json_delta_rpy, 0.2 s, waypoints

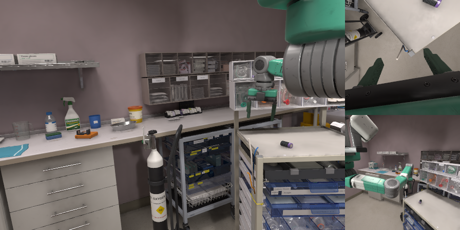R 336 451 1082, -1 9 -100, 53 -85 -8, 88. Base. Camera -416 -222 1280, 43 89 -18, 90 -44 -6

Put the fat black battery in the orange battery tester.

{"arm": {"position": {"x": 19.6, "y": -6.6, "z": -10.0}, "rotation": {"roll": 1.6, "pitch": -1.2, "yaw": 9.0}, "grip": 0.76}}
